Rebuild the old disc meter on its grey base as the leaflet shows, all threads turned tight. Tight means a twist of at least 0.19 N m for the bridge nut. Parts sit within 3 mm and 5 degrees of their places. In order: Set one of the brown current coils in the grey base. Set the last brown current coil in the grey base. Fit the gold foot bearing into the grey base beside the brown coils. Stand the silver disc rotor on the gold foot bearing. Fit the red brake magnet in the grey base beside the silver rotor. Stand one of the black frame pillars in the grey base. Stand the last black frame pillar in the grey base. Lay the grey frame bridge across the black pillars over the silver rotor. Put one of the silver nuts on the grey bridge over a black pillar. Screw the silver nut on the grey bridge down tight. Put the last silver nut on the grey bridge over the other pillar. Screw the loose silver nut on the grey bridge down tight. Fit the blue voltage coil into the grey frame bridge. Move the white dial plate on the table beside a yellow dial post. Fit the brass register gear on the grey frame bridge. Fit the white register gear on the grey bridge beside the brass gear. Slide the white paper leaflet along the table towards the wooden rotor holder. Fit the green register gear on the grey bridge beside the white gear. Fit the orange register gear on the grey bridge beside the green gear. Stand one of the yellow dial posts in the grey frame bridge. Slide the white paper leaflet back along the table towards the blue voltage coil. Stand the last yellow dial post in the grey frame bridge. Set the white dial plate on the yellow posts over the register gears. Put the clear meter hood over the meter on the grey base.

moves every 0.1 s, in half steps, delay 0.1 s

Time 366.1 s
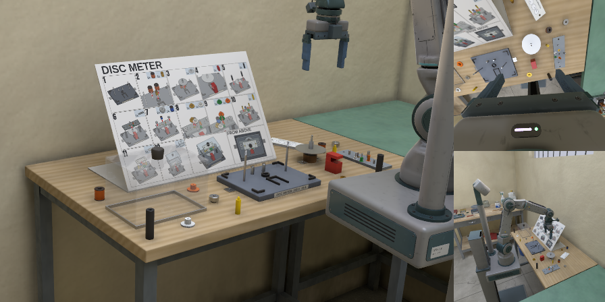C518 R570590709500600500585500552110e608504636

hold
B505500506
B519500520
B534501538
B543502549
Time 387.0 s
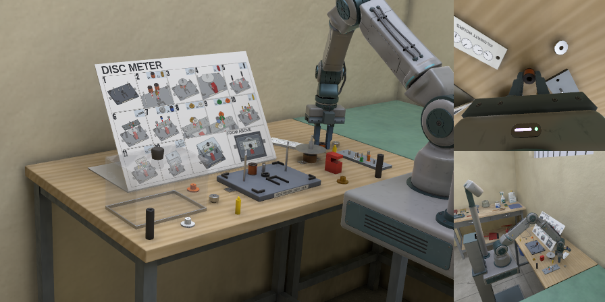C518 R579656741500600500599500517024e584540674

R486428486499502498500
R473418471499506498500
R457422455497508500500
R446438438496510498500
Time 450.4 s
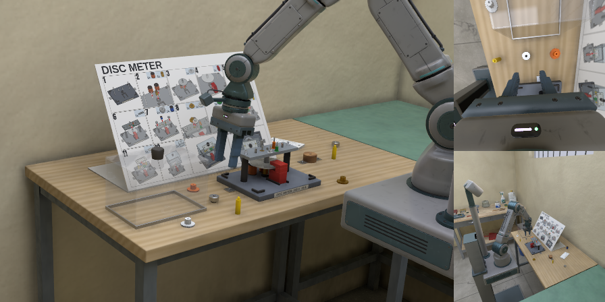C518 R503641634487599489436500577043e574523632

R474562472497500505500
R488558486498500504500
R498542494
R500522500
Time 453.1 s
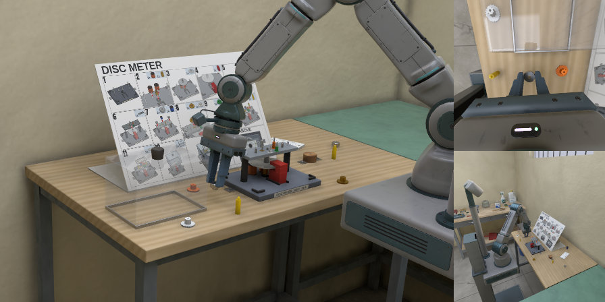C518 R501645632486598485428500570024e572526635

R530432545498462501500
R536444556498460501500
R543452563500460500500
R544458565500460500500
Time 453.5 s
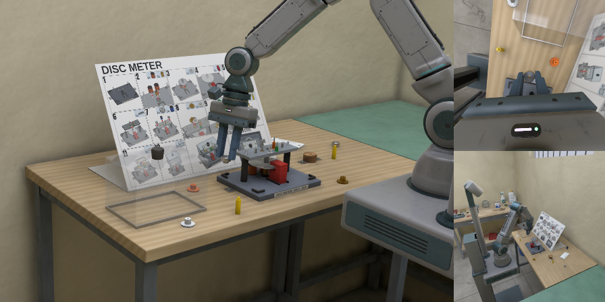C518 R508633642490598482412500547024e582520642

R544464565500462500500
R541470562499466498500
R534484553499474498500e518496516
R526502538500484500500e507500512
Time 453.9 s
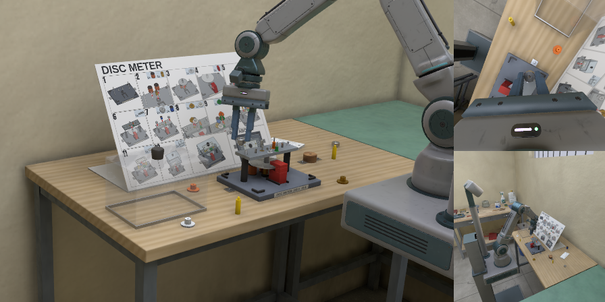C518 R517627655495598479403500525024e589519647

R516518523500492500500
R509526511
R503522503
R500510500
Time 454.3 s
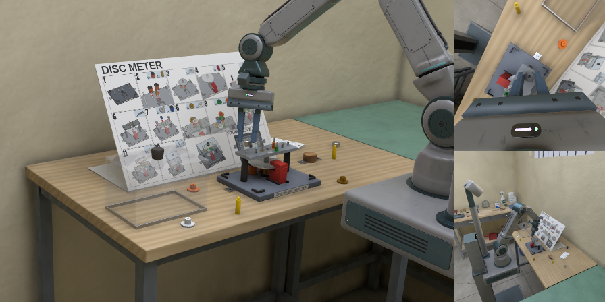C518 R519631658496598479402500521024e588520650

hold
hold
hold
R500500500
R501504502
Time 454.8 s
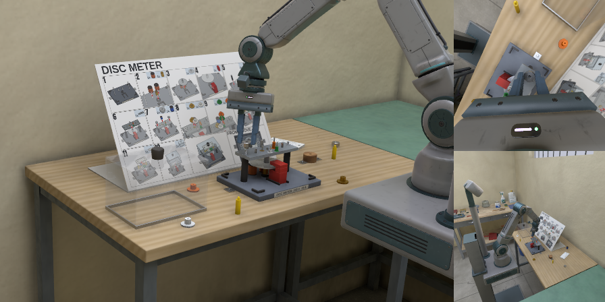C518 R519631658496598479402500521024e588520650

R501508502
R501510502
R500510500
R500512500
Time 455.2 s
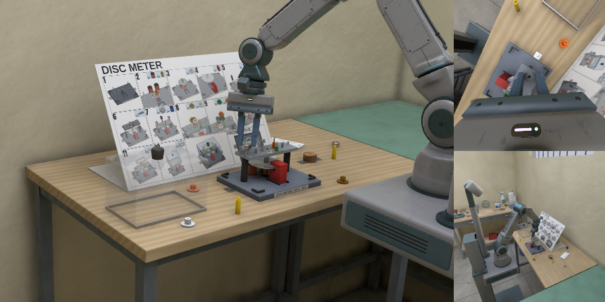C518 R519633658496598479402500521024e587521650

R500510500
hold
hold
R500500500500500500510
R500500500500500500506
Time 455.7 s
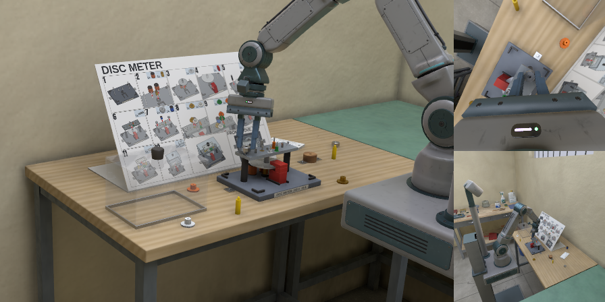C518 R519634658496598479402500521024e587521651

hold
hold
R500500500503492500500
R501498502507480499500
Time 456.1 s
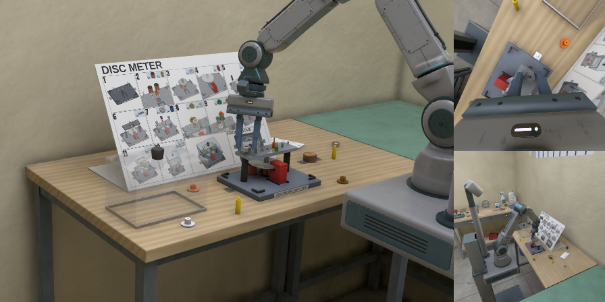C518 R519634658496598479402500521030e586521651

R500496500513466500500
R500496500517454499500
R500498500518448500500
R500500500518446503500
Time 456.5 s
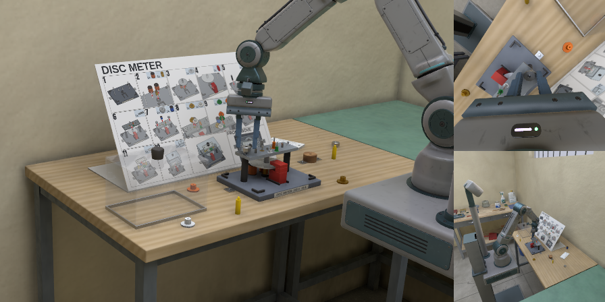C518 R519634658501599488400500495030e585521648

R500500500517444504500
R500502500514444504500
R500504500510450502500
R501504502504458502500
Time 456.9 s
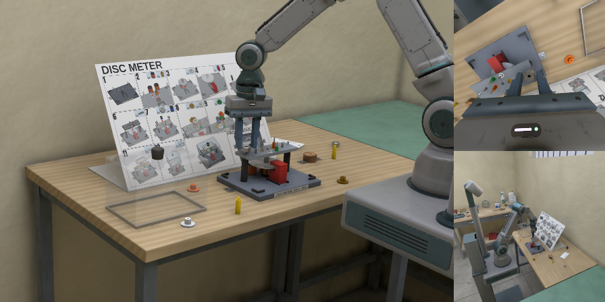C518 R519634658500600499410500457030e586520647

R501502502501472502500
hold
hold
hold
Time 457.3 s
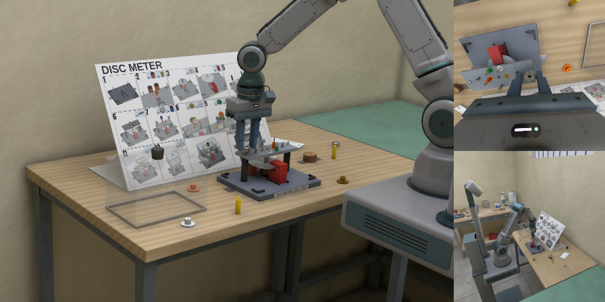C518 R519634659499600501418500442030e586520648

R502500499499486498500
R500500497499466498500
R499500498499438498500
R500500500499420498500
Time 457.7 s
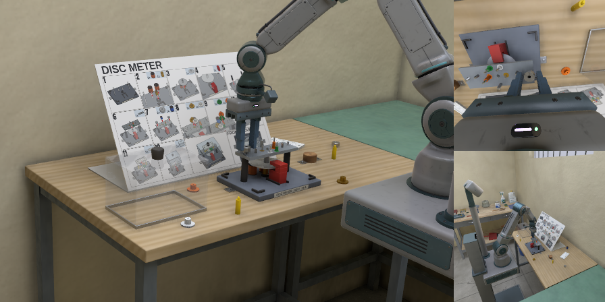C518 R519634658500600500428500430030e587521650

R501500502500420500500
R500502500498436501500
R500502500498464501500
R500500500500486500500
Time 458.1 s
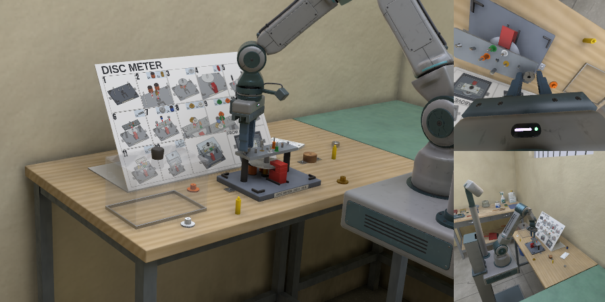C518 R519635658500600500471500404030e588522655

hold
R500500497500500500487
R500500500
hold
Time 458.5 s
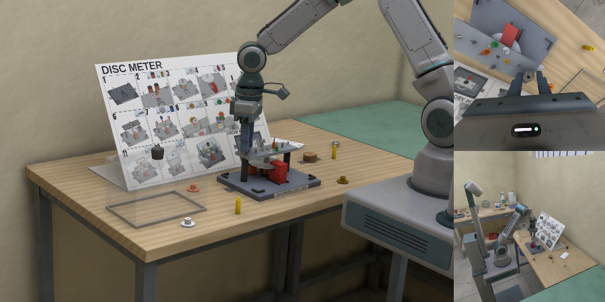C518 R519635659500600500474500404024e588522655

hold
R499500498500504500500
R499500498500516500492
R499500498500532500500
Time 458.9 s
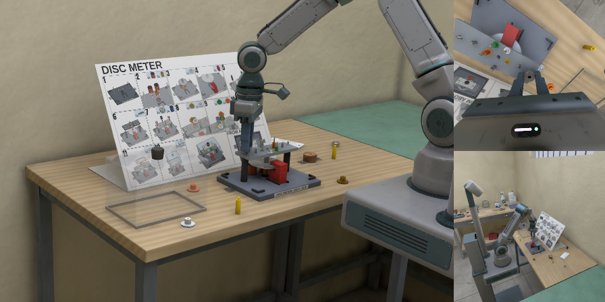C518 R519635659501600500472500404024e588522654

R499500498500564500500
R499500498500596500500
R499500498500610500500
R499500498500614500500
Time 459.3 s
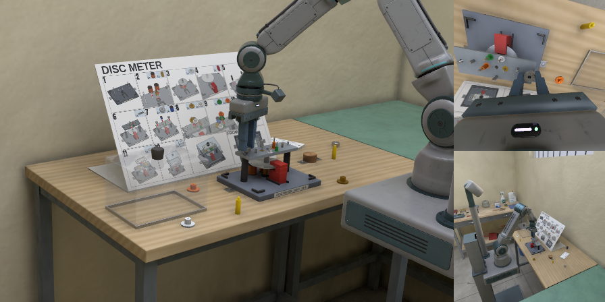C518 R519635659500600500429500430024e587521650

R500500500500614500500
R500500500500614500500
R500500500500612500500
R500500500500612500500
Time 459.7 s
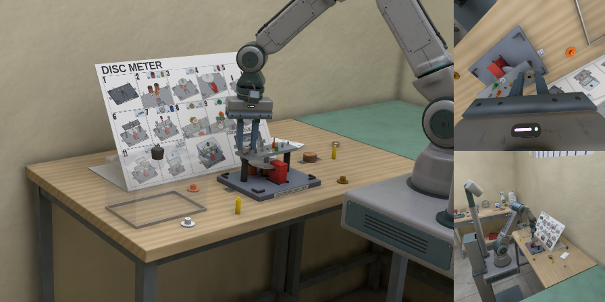C518 R519635658500600500400500502024e584519643

R500500500500612500500
R500500500499612498500
R500500500499612498500
R500500500500614500500
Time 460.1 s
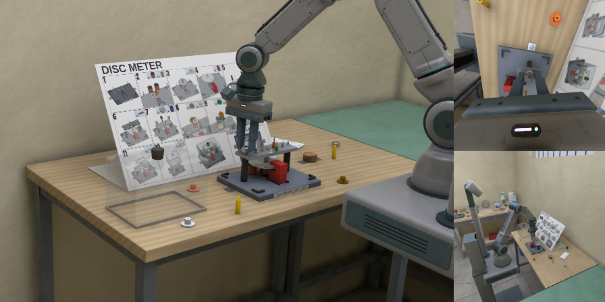C518 R519635658499600500432500573024e582519637

R500500500500614500500
R500500500500612500500e485502463
R500500500500612500500
R500500500500612500500
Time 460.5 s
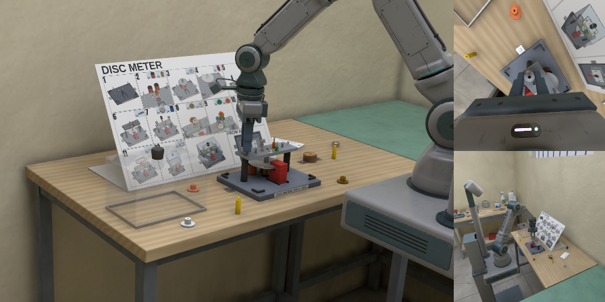C518 R519635658499600500505500600024e579519630

R500500500500612500500
R500500500500612500500
R500500500500612500500
R500500500500612500500
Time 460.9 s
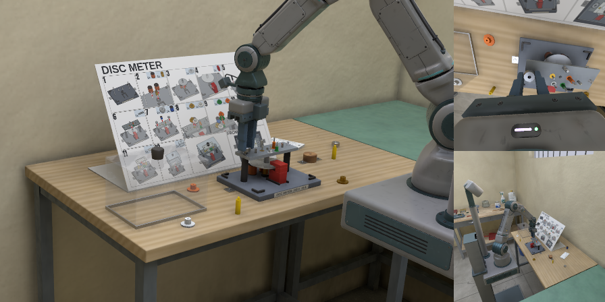C518 R519635659500600501575500566024e577519624

R500500500500612500500
R500500500500612500500
R500500500500612500500
R500498500500614500500
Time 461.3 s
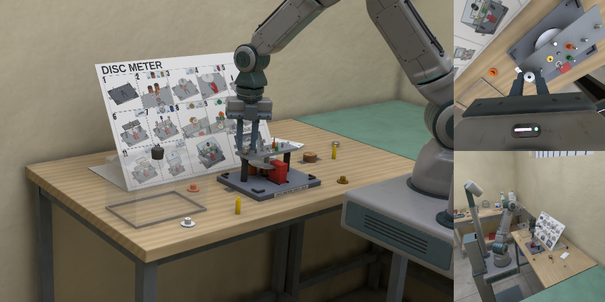C518 R519635659500600501600500492024e574521618

R500498500500614500500e482512460
R500498500501612502500
R500498500501612502500
R500498500500610500500
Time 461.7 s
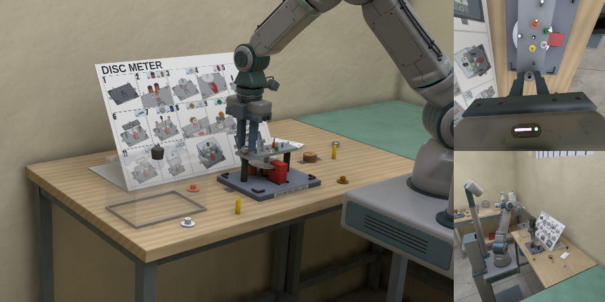C518 R519635658501600500564500423024e570524610

R498498501500594500500
R498498501501574502500
R498498501501542502500
hold
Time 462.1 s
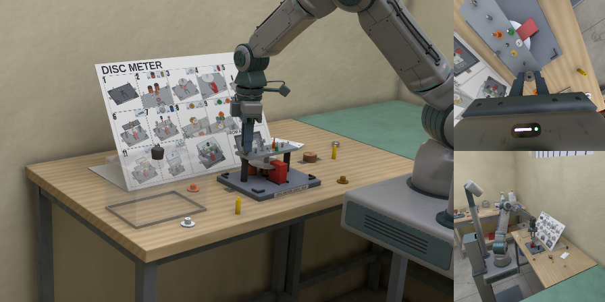C518 R519635658501600500507500400024e567526606

hold
hold
R498498501500500500510
R498498501500500500507
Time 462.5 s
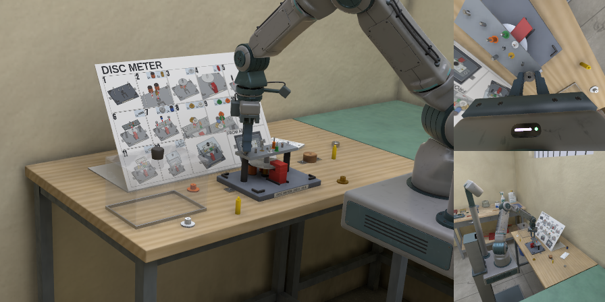C518 R519635658501600500504500400026e567526606

hold
hold
R502500499501490502500
R502498499501478502500
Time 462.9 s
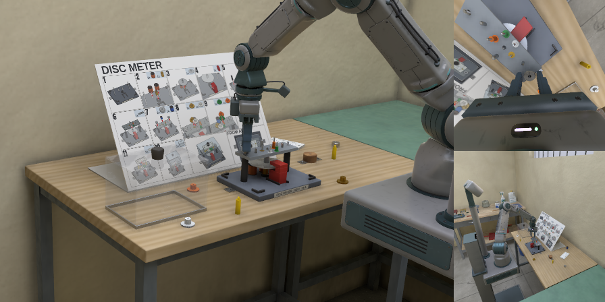C518 R519635658501600500505500400031e568526606

R502496499501452502500
R501498502500418500500
R501500502500396500500
R500500500500388500500
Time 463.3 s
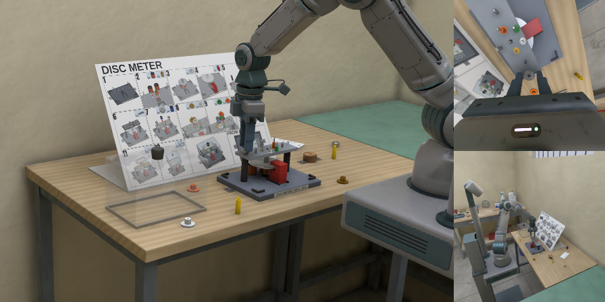C518 R519634658500600500546501411031e571523611

R500498500500388500500e513488531
R500498500499388498500
R500500500499388498500
R500502500500386500500
